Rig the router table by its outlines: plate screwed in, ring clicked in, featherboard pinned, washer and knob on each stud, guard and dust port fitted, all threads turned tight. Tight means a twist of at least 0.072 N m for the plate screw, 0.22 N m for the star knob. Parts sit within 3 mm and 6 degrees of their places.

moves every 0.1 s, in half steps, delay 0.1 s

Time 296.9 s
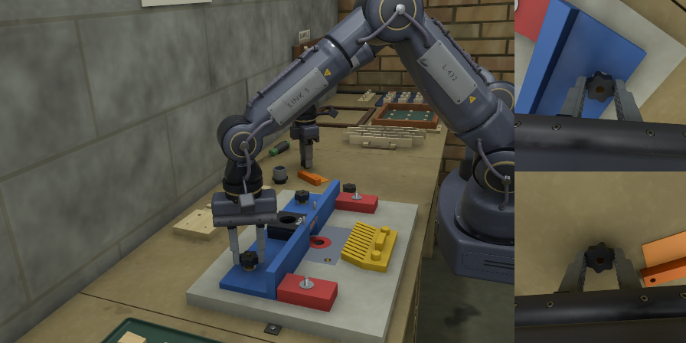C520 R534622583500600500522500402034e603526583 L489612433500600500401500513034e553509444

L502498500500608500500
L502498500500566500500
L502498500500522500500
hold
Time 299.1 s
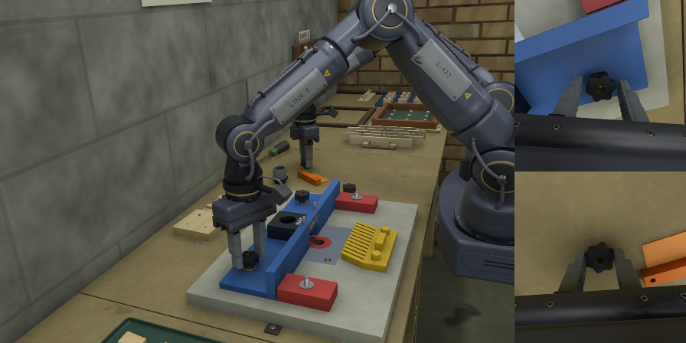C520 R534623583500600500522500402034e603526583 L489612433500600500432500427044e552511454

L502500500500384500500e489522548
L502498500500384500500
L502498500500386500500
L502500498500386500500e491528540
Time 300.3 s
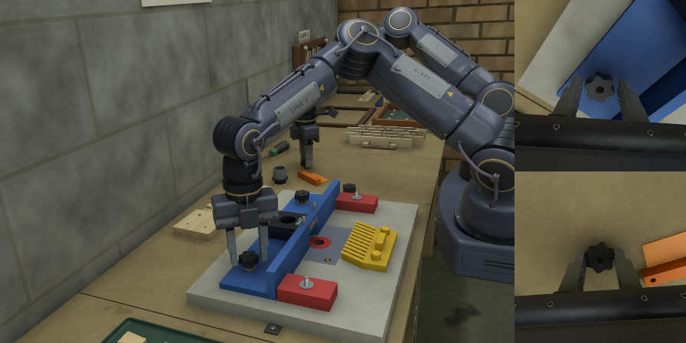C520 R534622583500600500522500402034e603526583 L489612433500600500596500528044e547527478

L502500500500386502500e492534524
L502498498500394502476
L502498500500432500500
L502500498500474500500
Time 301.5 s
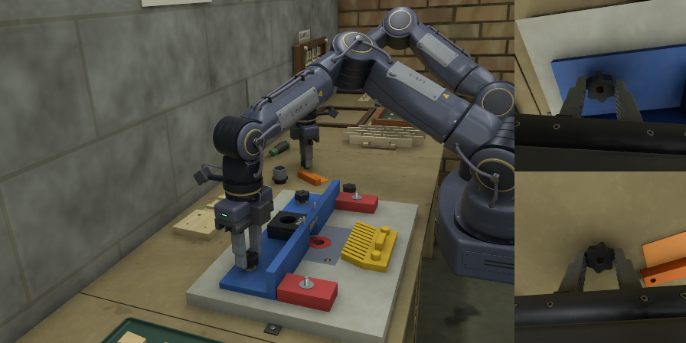C520 R534623583500600500522500402034e603526583 L489612433500600500569500572034e547532482

L502500500500608500500
L502500500500608500500e504476476
L502500500500608500500
L502500500500610500500
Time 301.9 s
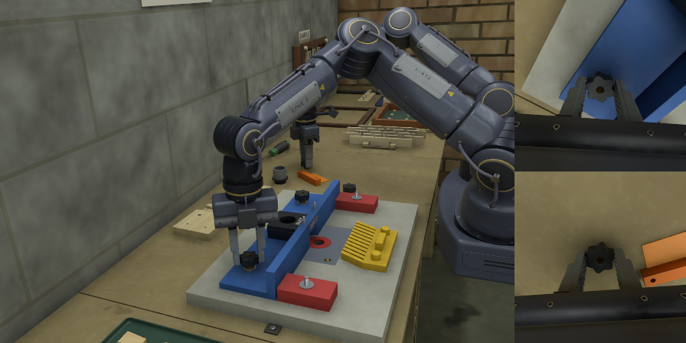C520 R534623583500600500522500402034e603526583 L489612433500600500600500499034e548525477

L502500500500608500500e505476470
L502500500500606500500
L502500500500608500500e503478468
L502500500500608500500
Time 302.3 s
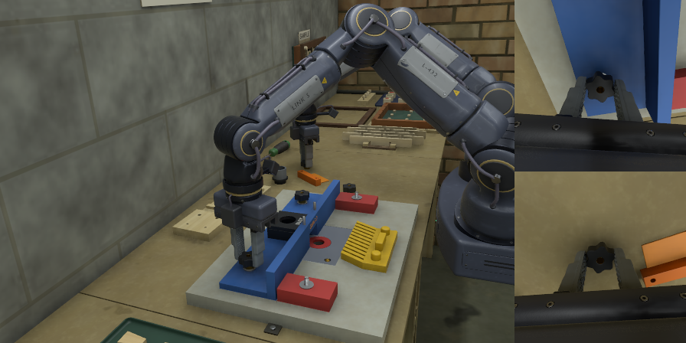C520 R534622583500600500522500402034e603526583 L489612433500600500568500426034e549519470

L502500500500610500500
L502500500500610500500e503484466
L502500500500608500500
L502500500500610500500
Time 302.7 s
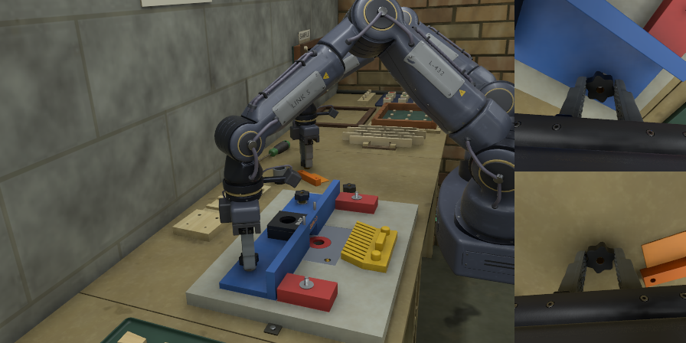C520 R534623583500600500522500402034e603526583 L489612433500600500492500400034e551514462

L502500500500610500500
L502500500500608500500e503492468
L502500500500606500500
L502500500500606500500
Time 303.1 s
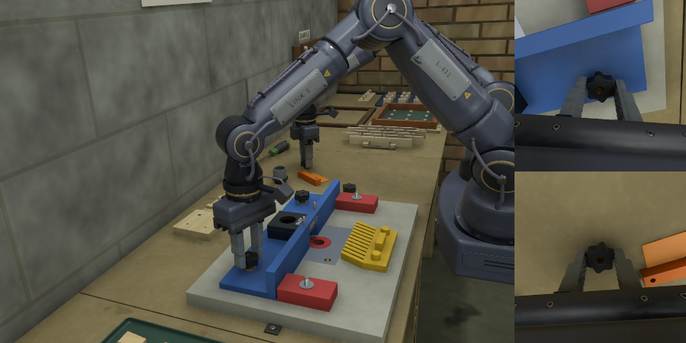C520 R534623583500600500522500402034e603526583 L489612433500600500421500438034e552511453

L502500500500590500500
L502500500500572500500
L502500500500566500500
L502500500500564500500e498500486
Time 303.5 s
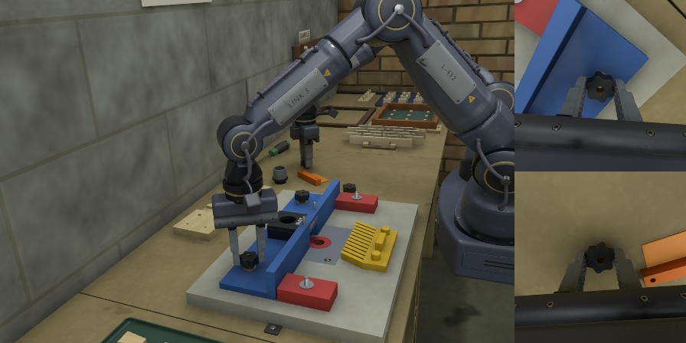C520 R534622583500600500522500402034e603526583 L489612433500600500400500497034e552509446

L502500500500566500500
L502498500500560500500
L502498500500538500500
hold
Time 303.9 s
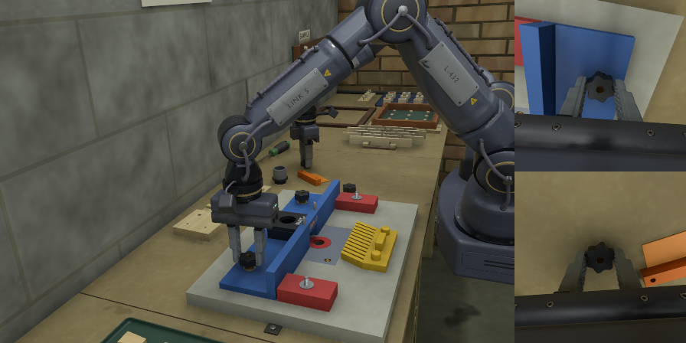C520 R534622583500600500522500402034e603526583 L489613433500600500408500540034e553509442

hold
L502498500500504500512
hold
hold
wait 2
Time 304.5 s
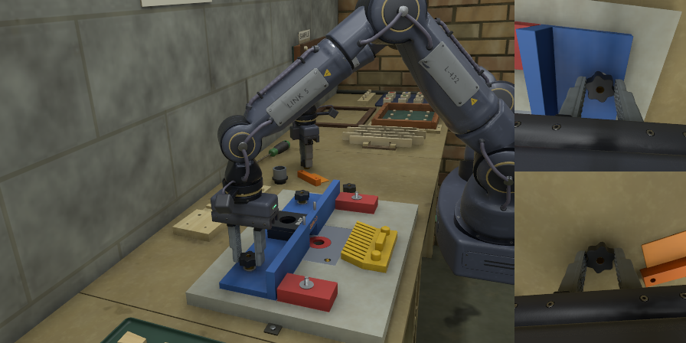C520 R534622583500600500522500402034e603526583 L489613433500600500409500542041e553509441

hold
L502496500
L502482500
L504464502500500500504
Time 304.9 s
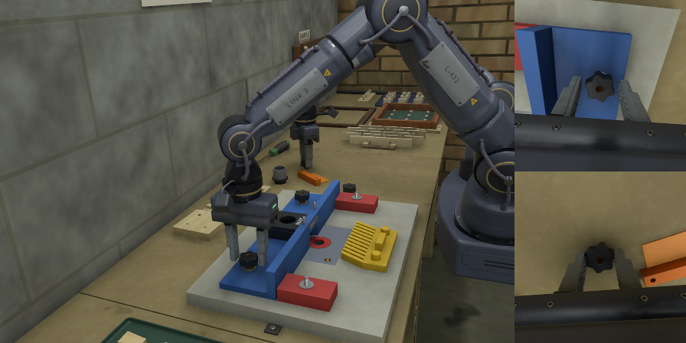C520 R534622583500600500522500402034e603526583 L489612433500600500410500543046e553509441

L512444512500496500500
L521436528500490500500
L541450557500482500500e548468521
L559468583500474500500e551466533
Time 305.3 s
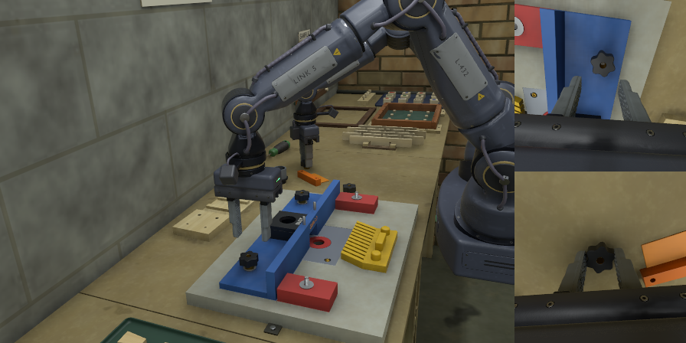C520 R534622583500600500522500402034e603526583 L492600438500600500408500538050e559504441

L566484597500470500500
L570494599500468500500
L570500601500466500500
L568500599500468498500
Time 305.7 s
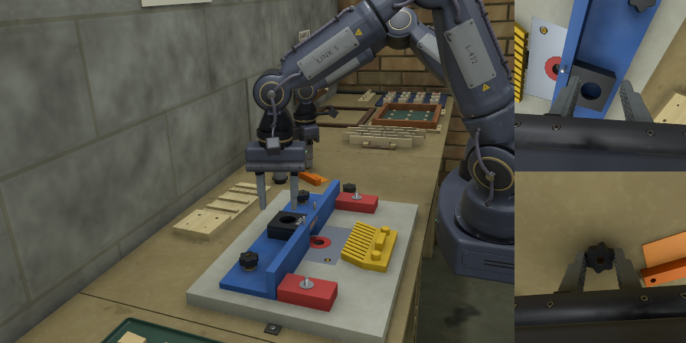C520 R534623583500600500522500402034e603526583 L507598459499600500401500516050e571497447

L570504599500468498500e537492547
L570506599500468500500e539494551
L570506601500468500500e539498553
L568506597502468500500e537500555
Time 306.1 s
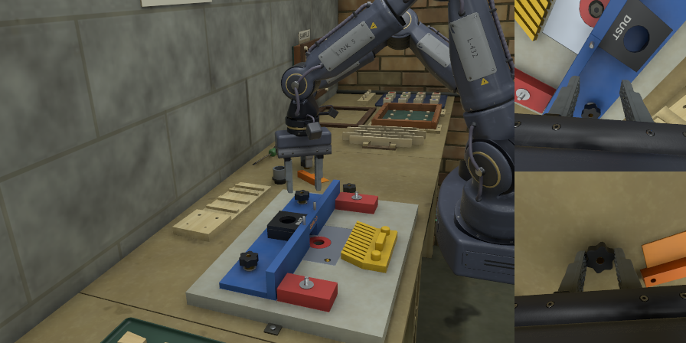C520 R534622583500600500522500402034e603526583 L522599481500600499400500492050e580494456

L568508599502468500500
L570510599500468498500
L568514599500468498500
L568516597502468500500
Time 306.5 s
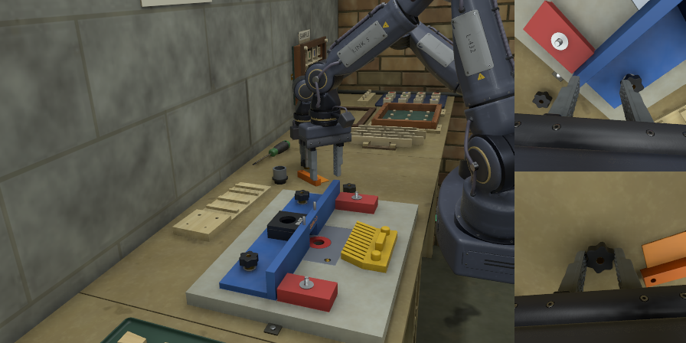C520 R534622583500600500522500402034e603526583 L537601503500600499405500468050e589495468

L568520597502468500500e547524567
L564526593502470500500
L557540579500474500500
L541552559502480500500
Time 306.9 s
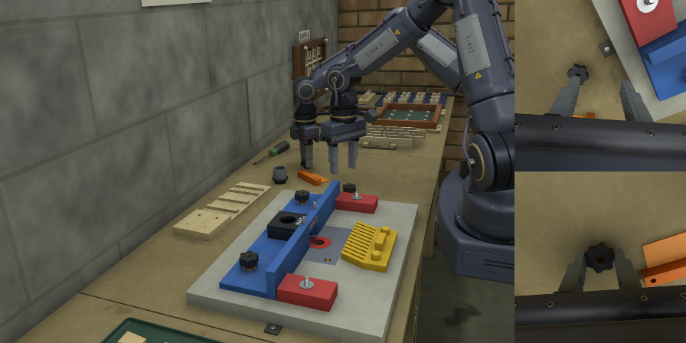C520 R535623584500600500522500402034e603526583 L552607524500600499415500447050e600500483

L521548530502490500500
L508538508
L502520498
hold
